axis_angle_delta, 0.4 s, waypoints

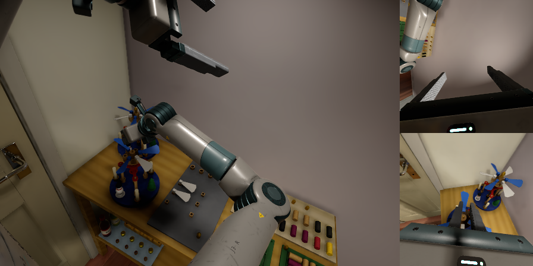R 516 252 1068, 4 66 -75, 99 -12 -5, 21. L 518 -38 1504, 87 -20 -44, 46 64 61, 128. Base. Camera 163 -259 1610, 66 40 -63, 60 -79 12

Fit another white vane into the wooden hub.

right position: 3.6 -4.8 1.0; rotation: -0.22 0.60 -0.77 32.9
left position: 0.0 0.0 0.0
base: 0.0 0.0 0.0
